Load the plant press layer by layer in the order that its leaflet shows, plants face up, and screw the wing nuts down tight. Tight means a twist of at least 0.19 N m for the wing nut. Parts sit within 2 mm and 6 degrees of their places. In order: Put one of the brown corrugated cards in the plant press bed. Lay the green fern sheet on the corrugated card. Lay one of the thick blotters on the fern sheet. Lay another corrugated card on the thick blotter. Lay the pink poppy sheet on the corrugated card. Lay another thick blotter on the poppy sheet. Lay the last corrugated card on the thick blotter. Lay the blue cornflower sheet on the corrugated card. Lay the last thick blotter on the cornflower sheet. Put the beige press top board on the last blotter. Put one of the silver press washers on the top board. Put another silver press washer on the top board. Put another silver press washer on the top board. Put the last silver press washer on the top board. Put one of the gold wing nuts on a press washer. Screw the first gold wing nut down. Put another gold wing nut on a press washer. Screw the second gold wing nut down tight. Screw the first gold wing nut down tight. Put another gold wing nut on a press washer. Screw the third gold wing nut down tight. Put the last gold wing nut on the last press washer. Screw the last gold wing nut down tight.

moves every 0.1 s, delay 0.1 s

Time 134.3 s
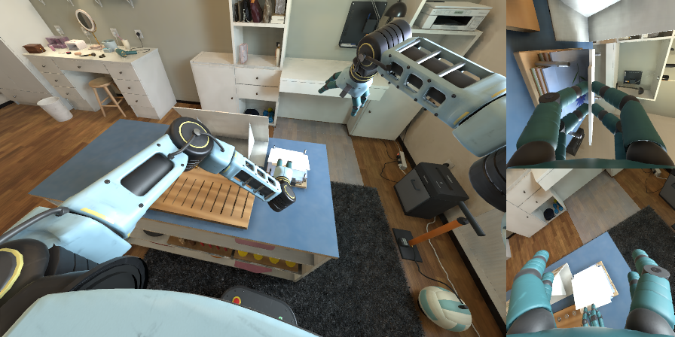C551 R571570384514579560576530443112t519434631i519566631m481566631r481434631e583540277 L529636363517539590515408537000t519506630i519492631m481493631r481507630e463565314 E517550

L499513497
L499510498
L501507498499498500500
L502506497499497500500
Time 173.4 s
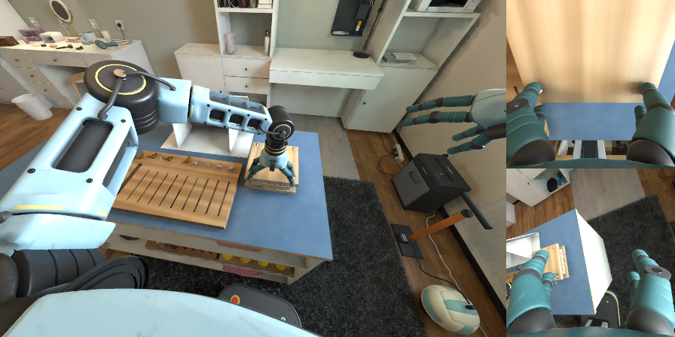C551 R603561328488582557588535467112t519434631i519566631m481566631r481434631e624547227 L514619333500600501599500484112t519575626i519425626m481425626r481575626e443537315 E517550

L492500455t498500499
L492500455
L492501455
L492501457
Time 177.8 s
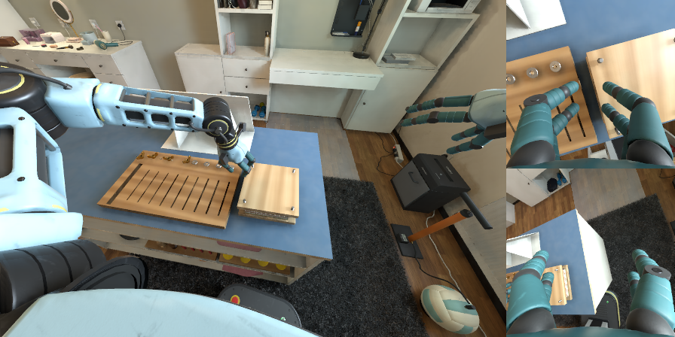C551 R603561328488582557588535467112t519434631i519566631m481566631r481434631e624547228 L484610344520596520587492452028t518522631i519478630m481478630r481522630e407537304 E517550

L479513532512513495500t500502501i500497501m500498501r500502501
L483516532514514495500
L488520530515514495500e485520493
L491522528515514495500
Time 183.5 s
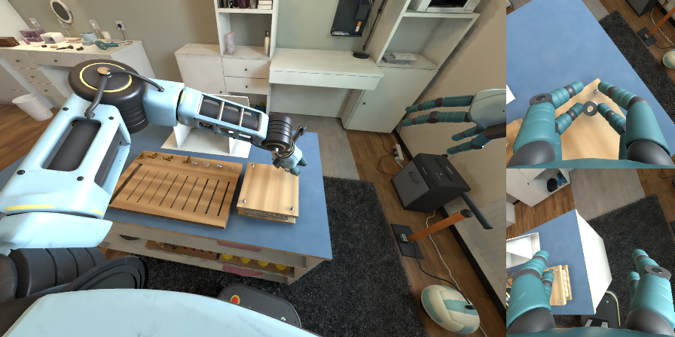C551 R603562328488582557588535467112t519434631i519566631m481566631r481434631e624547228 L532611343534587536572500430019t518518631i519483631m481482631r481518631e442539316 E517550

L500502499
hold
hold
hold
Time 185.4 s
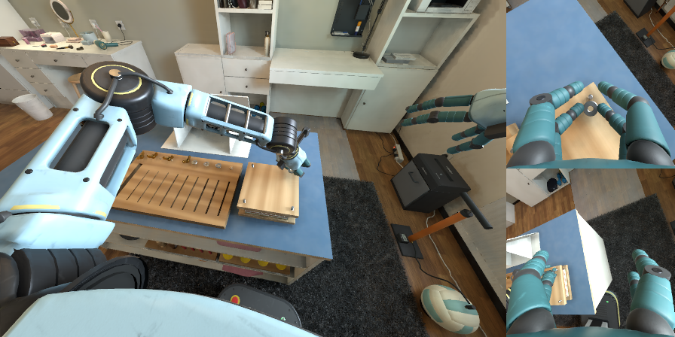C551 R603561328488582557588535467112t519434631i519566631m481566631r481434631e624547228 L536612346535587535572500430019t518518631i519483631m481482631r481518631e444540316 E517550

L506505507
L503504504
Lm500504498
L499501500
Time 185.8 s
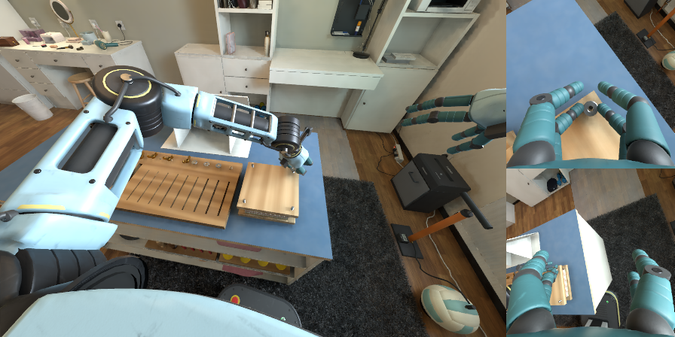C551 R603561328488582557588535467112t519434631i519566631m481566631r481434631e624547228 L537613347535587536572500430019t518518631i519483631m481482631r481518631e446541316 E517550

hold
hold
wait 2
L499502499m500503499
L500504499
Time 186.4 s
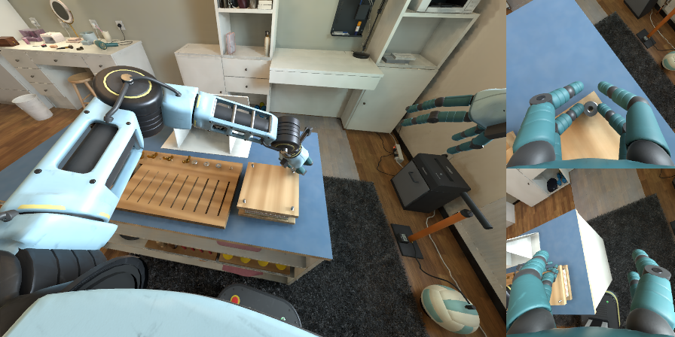C551 R603561328488582557588535467112t519434631i519566631m481566631r481434631e624547228 L537613347535587536572500430019t518518631i519483631m481482631r481518631e446541316 E517550

L500505498m500504500
L499506499
L499505499r500496499
L498505499m500504499
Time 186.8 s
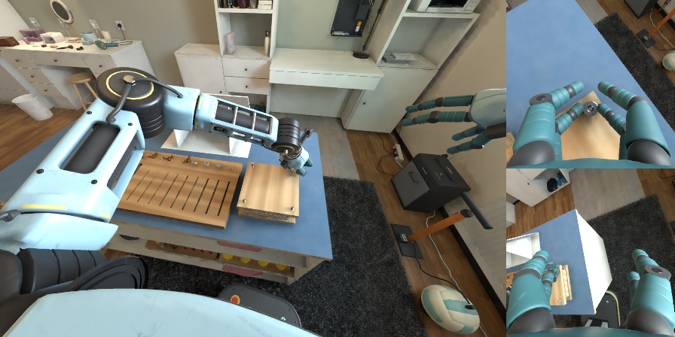C551 R603561328488582557588535467112t519434631i519566631m481566631r481434631e624547228 L537614347535587536572500430019t518518631i519483631m481482631r481518631e446542317 E517550

L499503499
hold
hold
Lt500505500i500495500m500498499r500501499
Lr500502499
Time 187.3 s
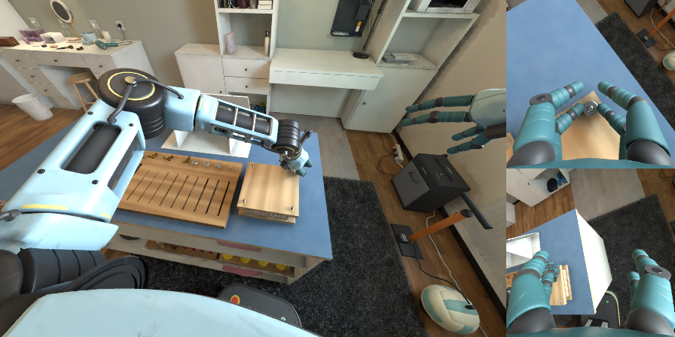C551 R603561328488582557588535467112t519434631i519566631m481566631r481434631e624547228 L537615347535587536572500430021t518519631i519482631m481482631r481518631e447542317 E517550

Lm500497499
Lt500501500m500497500r500503500
L497497500m500497500
L496488500m500497501r500503501
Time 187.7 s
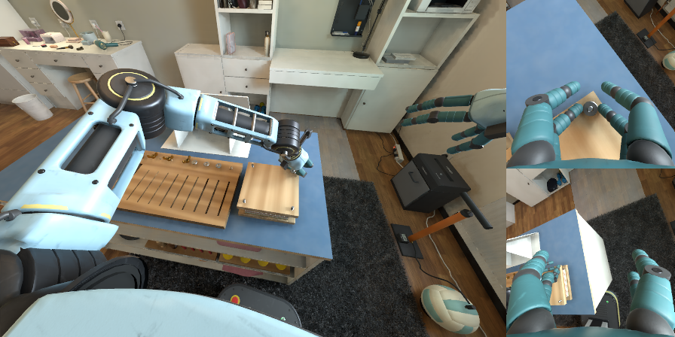C551 R603561328488582557588535467112t519434631i519566631m481566631r481434631e624547228 L537615347535587536572500430029t518522631i519478631m481480630r481520630e446542317 E517550

L488480502t500502500i500498500m500495501r500505501
L475477505500501499500m500497501
L457481509
L439488513500502500500r500501500e443493492
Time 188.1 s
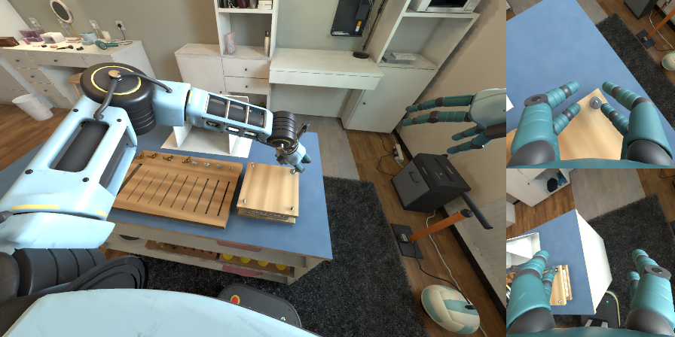C551 R603561328488582557588536467112t519434631i519566631m481566631r481434631e624547228 L531608348536586536571499430032t518524631i519476631m481476631r481524631e439539316 E517550

L427494515e435496487
L422497516500502501500e431499481
L421501516500502500500e434505477
L421505517500503500500
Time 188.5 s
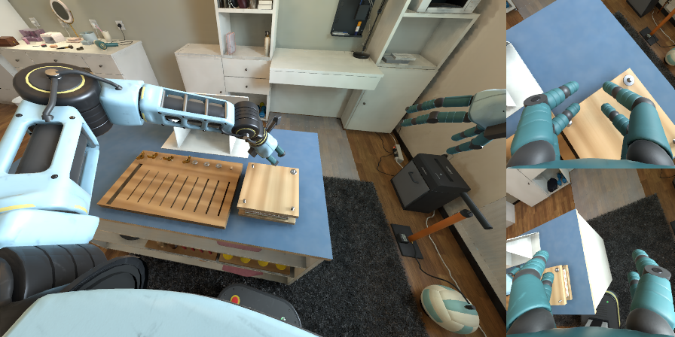C551 R603561328488582557588535467112t519434631i519566631m481566631r481434631e624547228 L508606353537586535570500428032t518524631i519476631m481476631r481524631e418539311 E517550

L421512517499504501500
L423519517499506501500
L426526516499507501500
L431531515500509500500
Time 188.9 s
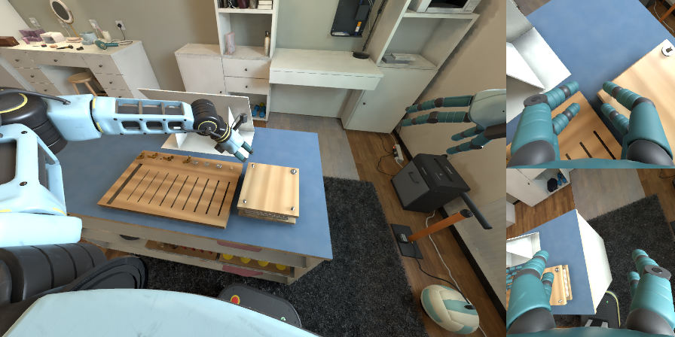C551 R603561328488582557588535467112t519434631i519566631m481566631r481434631e624547228 L483611359538586532565499424032t518524631i519476631m481476631r481524631e400545301 E517550

L442530513500509500500
L456525509500507500500
L472517506500505501500
hold
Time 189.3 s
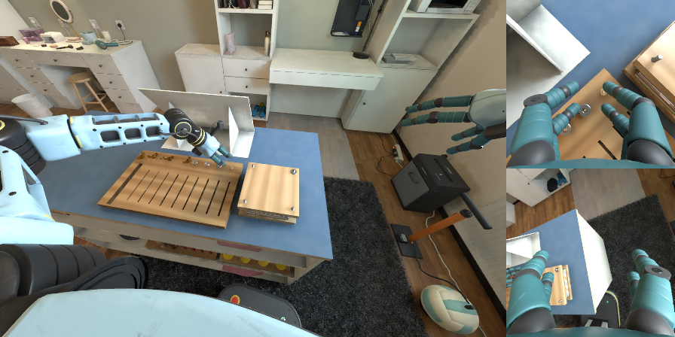C551 R603561328488582557588535467112t519434631i519566631m481566631r481434631e624547228 L467620363541586529558499419032t518524631i519476631m481476631r481524631e393551295 E517550

hold
hold
L500501499
hold
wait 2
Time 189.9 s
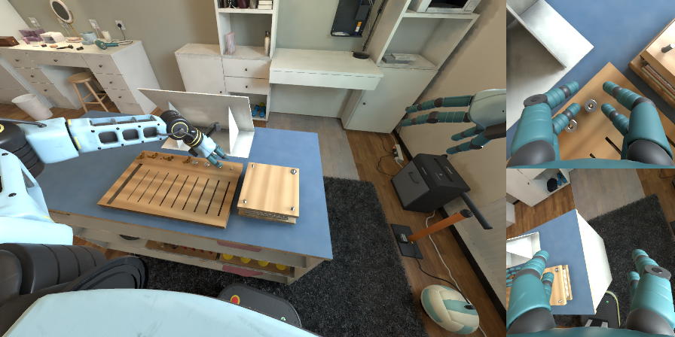C551 R603561328488582557588535467112t519434631i519566631m481566631r481434631e624547228 L466620363541587528558499418032t518524631i519476631m481476631r481524631e392551294 E517550

hold
hold
hold
hold
L501500499
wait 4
L500504499
L500507499
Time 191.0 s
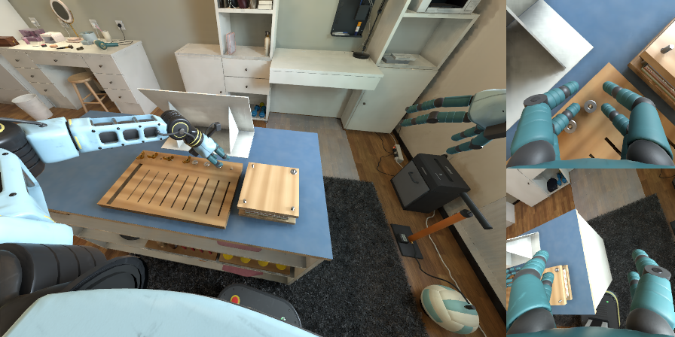C551 R603561328488582557588535467112t519434631i519566631m481566631r481434631e624547228 L466620363541587528558499418032t518524631i519476631m481476631r481524631e393551295 E517550

L500514499501500500500
L500519499e503500503
L499520499e504499504
L499517499t500495500i500505500m500505500r500495500e503499503
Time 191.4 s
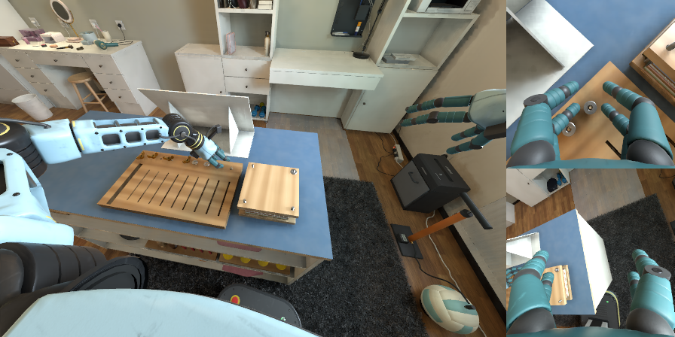C551 R603561328488582557588535467112t519434631i519566631m481566631r481434631e624547228 L467625363541587529558500418032t518524631i519476631m481476631r481524631e393551296 E517550

L499511499
Lt500495500m500505500r500495500
Lr500498500
Lt500495498i500507498m500508498r500493498
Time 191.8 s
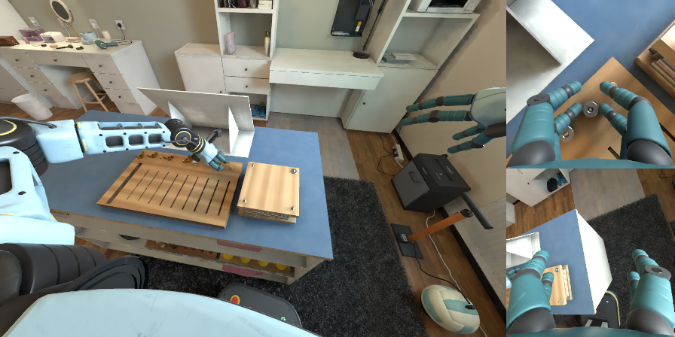C551 R603561328488582557588535467112t519434631i519566631m481566631r481434631e624547228 L466627363541586529558500418023t518519631i519480631m481479631r481520631e394551296 E517550

Lt500492497i500512496m500514495r500488496
Lt500492497i500512496m500515495r500487496
Lr500488496
Lt500506502i500493503m500500501r500501501
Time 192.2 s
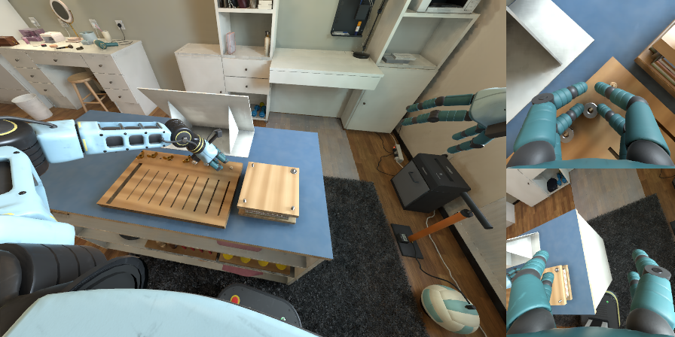C551 R603561328488582557588535467112t519434631i519566631m481566631r481434631e624547228 L466627363541587529558500418002t518510628i519492627m481483630r481517630e394551296 E517550

hold
Lm500500501
Lt500502501m500500501r500500501
Lr500500501
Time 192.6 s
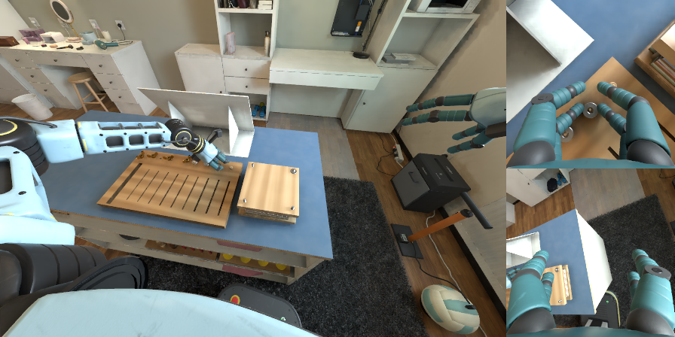C551 R603561328488582557588535467112t519434631i519566631m481566631r481434631e624547228 L466626363541587529558500418018t518518631i519483631m481482631r481518631e394551297 E517550

hold
L500502499
L500499499
L500493499
L500485499m500501500
L502474497r500499500
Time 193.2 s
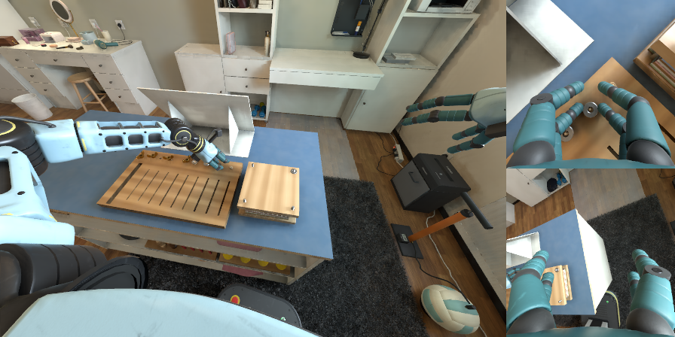C551 R603561328488582557588535467112t519434631i519566631m481566631r481434631e624547228 L466624363541587529558500418018t518517631i519483631m481481632r481519632e393551295 E517550

L508466492m500502499
L518461484r500498499
L532462472m500502499
L544468461
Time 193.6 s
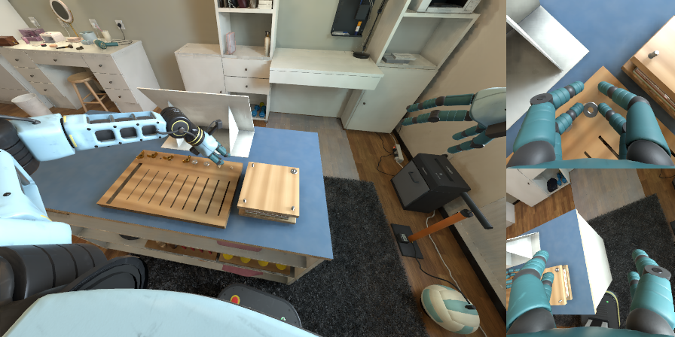C551 R603561328488582557588535467112t519434631i519566631m481566631r481434631e624547228 L471613359541586529558500418018t518517631i519483631m481482631r481519632e392548294 E517550

L553476452m500502499r500498499e512485511
L557483447500501500500e518482516
L560487444e525479521
L560489443m500502499r500497499e535479525
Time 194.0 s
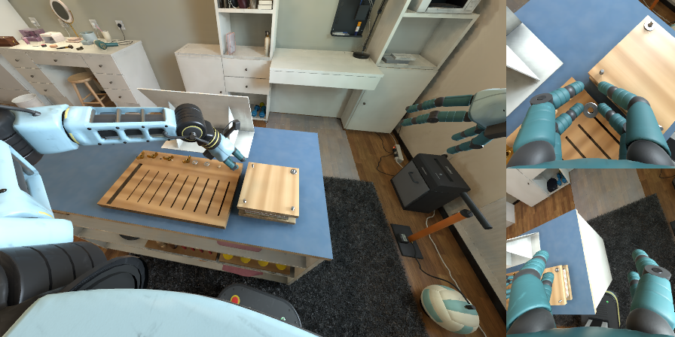C551 R603561328488582557588535467112t519434631i519566631m481566631r481434631e624547228 L489607343540587530558501418018t518517631i519483631m481482631r481518631e397544299 E517550

L560490443499501499500e540478526
L559496442
L558502442
L556511443
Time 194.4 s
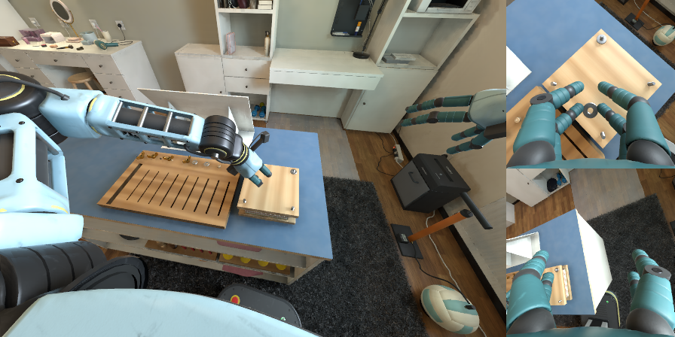C551 R603561328488582557588535467112t519434631i519566631m481566631r481434631e624547228 L511604323541587529557501418018t518517631i519483631m481482631r481518631e412538308 E517550

L553518445500501499500m500503499
L544520452m500503500e561500518
L533518462
L521512475
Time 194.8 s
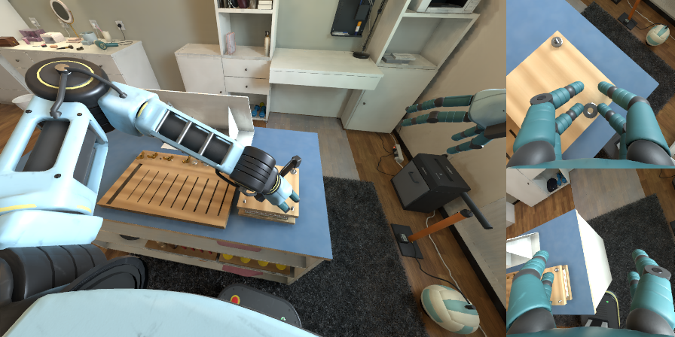C551 R603561328488582557588535467112t519434631i519566631m481566631r481434631e624547228 L524610310541587529557501418018t518517631i519483631m481482631r481518631e432537315 E517550

L510507487r500497499
Lm500503499
hold
hold
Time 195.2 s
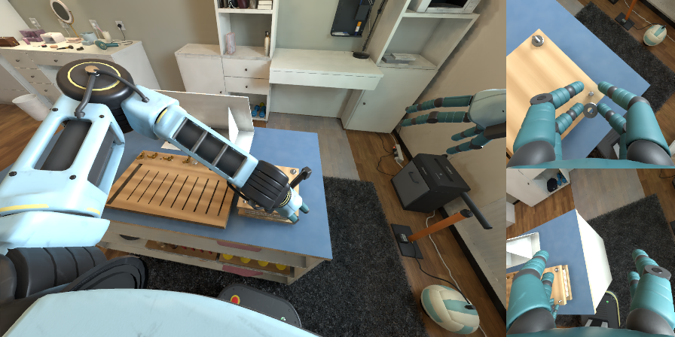C551 R603561328488582557588535467112t519434631i519566631m481566631r481434631e624547228 L527611307541586529557500418018t518517631i519483631m481482631r481518631e436538315 E517550

hold
Lm500503499
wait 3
Lr500496499
hold
L498501499r500496500
hold
hold
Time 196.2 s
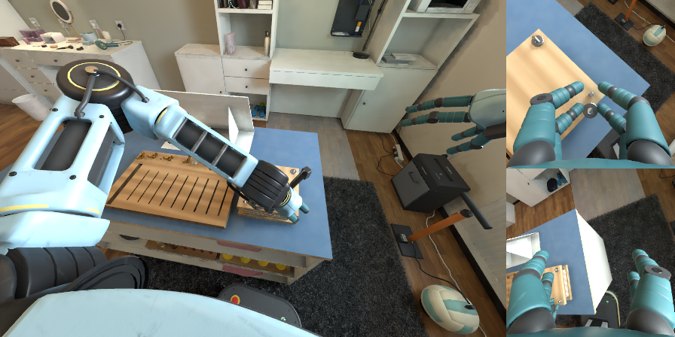C551 R603561328488582557588535467112t519434631i519566631m481566631r481434631e624547228 L526611307542586528556500417018t518517631i519483631m481482631r481518631e436538315 E517550

hold
L501502501
L504502503r500497498
L510503506
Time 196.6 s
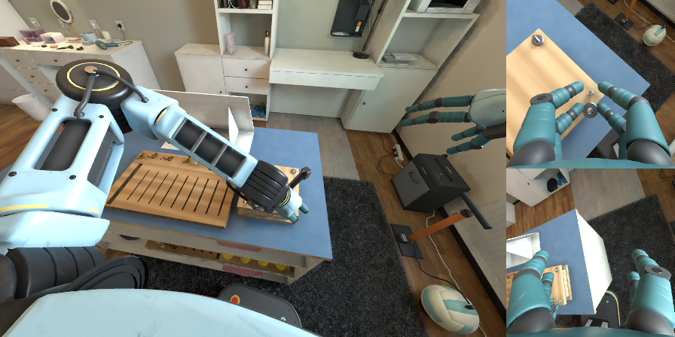C551 R603561328488582557588535467112t519434631i519566631m481566631r481434631e624547228 L527611307541586529557500418018t518517631i519483631m481482631r481517632e437539316 E517550

L514504509m500504498
L513505508
L509505506
L505504502
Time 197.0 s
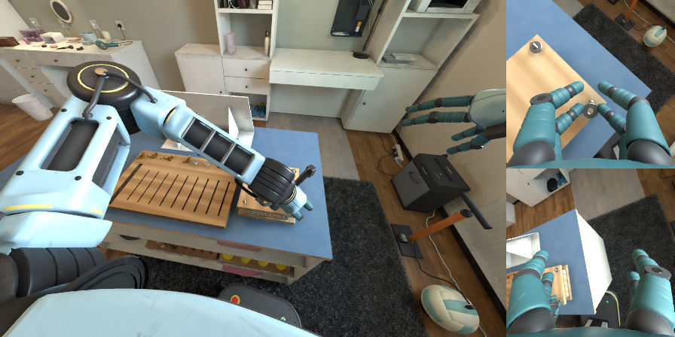C551 R603562328488582557588535467112t519434631i519566631m481566631r481434631e624547228 L531612310541587528557500418018t518517631i519483631m481483631r481518631e440540316 E517550

Lm500503499
Lr500496499
Lm500503500
hold
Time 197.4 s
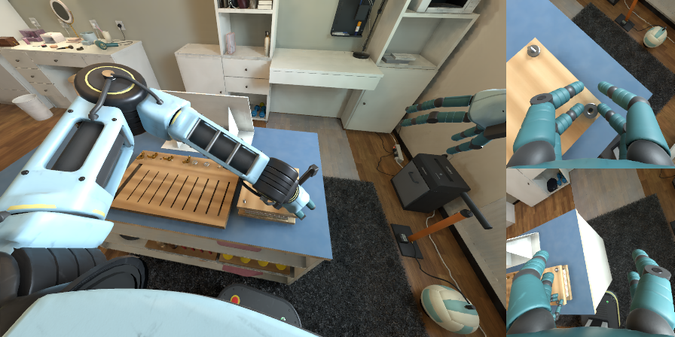C551 R603561328488582557588535467112t519434631i519566631m481566631r481434631e624547228 L532613310541586529557500417018t518517631i519483631m481483630r481518631e441540316 E517550

hold
hold
Lm500504499
L499502500
L499503500
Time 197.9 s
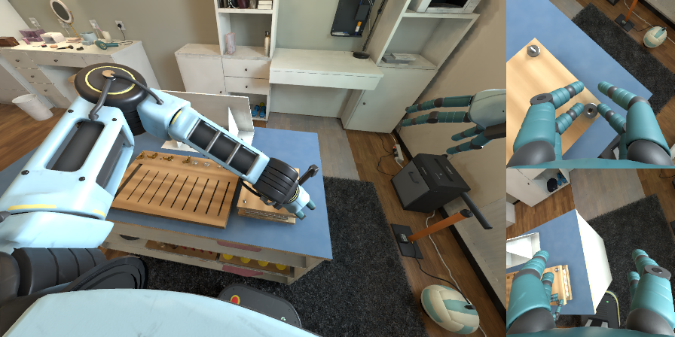C551 R603561328488582557588535467112t519434631i519566631m481566631r481434631e624547228 L532613310542586528556500417018t518517631i519483631m481482631r481518631e441540316 E517550

L499505500
L499506499
L499506499
L499505499
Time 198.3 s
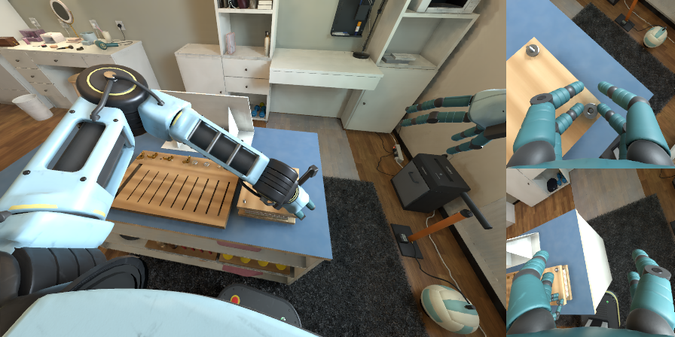C551 R603561328488582557588535467112t519434631i519566631m481566631r481434631e624547228 L532615310541586528556500417018t518517631i519483631m481482631r481518631e441541316 E517550

hold
hold
hold
Lt500505500i500495500m500498499r500502500
Lm500497499r500503500
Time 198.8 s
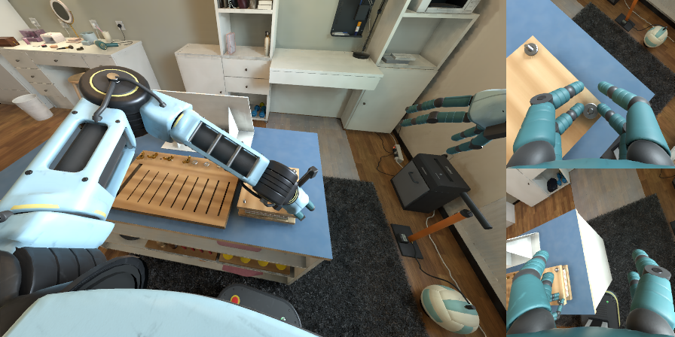C551 R603561328488582557588535467112t519434631i519566631m481566631r481434631e624547228 L532615310541586529556500417020t518519631i519482631m481482631r481518631e441541317 E517550

Lm500497499r500503500
Lt500501500m500497500r500504500
L498497500
L497489501m500498501r500505501
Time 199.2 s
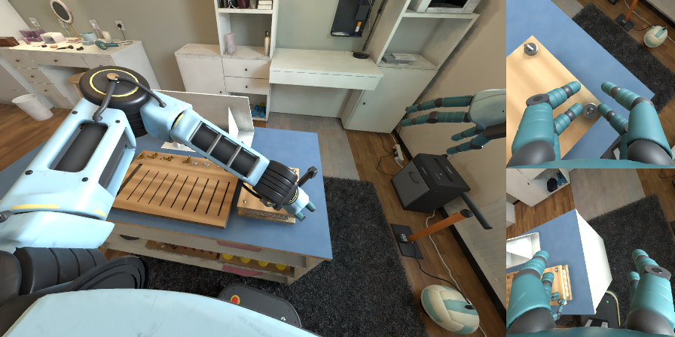C551 R603561328488582557588535467112t519434631i519566631m481566631r481434631e624547228 L532615310541586528556500417028t518522631i519478631m481480630r481519630e441541316 E517550

L490482506500499500500t500502500i500498500m500496501r500506501
L479479513500498500500r500503500
L465483523500497500500i500498500m500498500r500501500e457487491
L451490532499495500500e444493487
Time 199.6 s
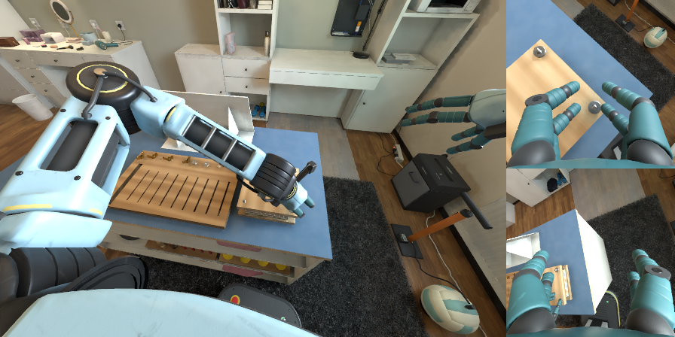C551 R603561328488582557588535467112t519434631i519566631m481566631r481434631e624547228 L528609313541586529557500418031t518524631i519477631m481476631r481524631e433538315 E517550

L441496539499494501500e436498482
L436499542499494501500e433505477
L434501544500493501500e436509473
L433501544500493501500e440511469
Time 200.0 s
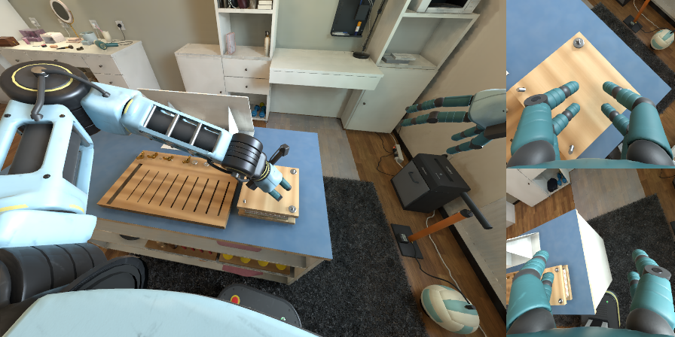C551 R603561328488582557588535467112t519434631i519566631m481566631r481434631e624547228 L510607325539587530562499422032t518524631i519476631m481476631r481524631e413539308 E517550

L433502544500492501500e446513467
L434503544500491501500e453514467
L434506544500489501500e462514469
L435510545500487501500
